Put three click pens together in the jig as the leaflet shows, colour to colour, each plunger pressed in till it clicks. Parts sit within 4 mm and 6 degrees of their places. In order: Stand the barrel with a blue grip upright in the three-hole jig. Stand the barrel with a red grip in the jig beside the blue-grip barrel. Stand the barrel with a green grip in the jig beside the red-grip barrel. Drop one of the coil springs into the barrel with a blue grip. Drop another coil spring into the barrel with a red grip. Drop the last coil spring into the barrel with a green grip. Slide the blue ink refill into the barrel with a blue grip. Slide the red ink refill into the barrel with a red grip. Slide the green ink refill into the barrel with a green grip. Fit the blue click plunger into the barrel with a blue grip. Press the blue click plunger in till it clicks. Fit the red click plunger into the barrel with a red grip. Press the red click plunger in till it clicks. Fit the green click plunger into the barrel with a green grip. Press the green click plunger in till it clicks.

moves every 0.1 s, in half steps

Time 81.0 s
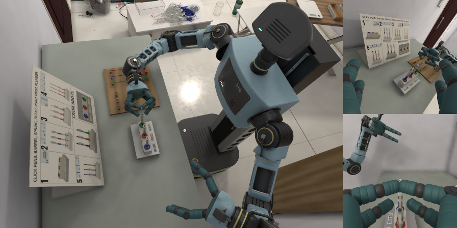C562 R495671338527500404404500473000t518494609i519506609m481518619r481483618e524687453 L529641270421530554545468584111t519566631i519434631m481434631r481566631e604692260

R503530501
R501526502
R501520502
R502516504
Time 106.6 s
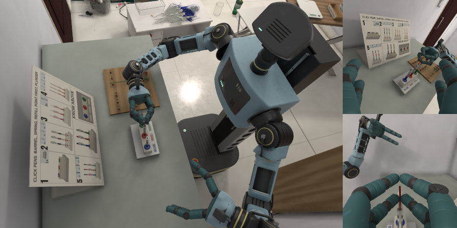C562 R497666330527501404404500473001t518491631i519508630m481509631r481491631e523689444 L529641270421530554545468584111t519566631i519434631m481434631r481566631e604692260

R493470526502502499500i500507501
R485466541507506496500
R472474564519516488500
R458488585535528480500i500501500e500432588
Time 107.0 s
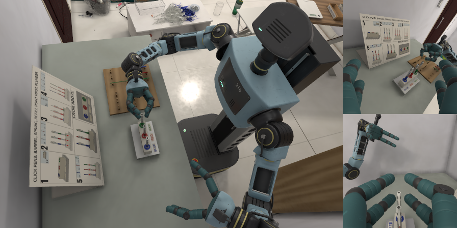C562 R495662336524505403403504476013t518485631i519515631m481515631r481485631e522685449 L529641270421530554545468584111t519566631i519434631m481434631r481566631e604692260

R448506599550542470500
R441520607560550464500
R439530608563554461500
R436538607566556462500
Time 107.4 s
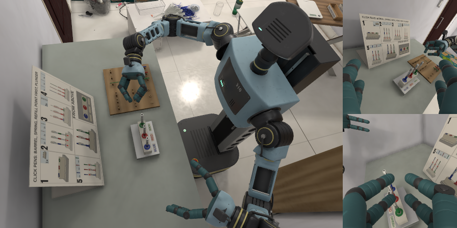C562 R484665353502534406403525507014t518485631i519515631m481515631r481485631e523670466 L529641270421530554545468584111t519566631i519434631m481434631r481566631e604692260

R436546603567556461500
R435550601569556460500
R436554598569558460500
R435558597569558460500
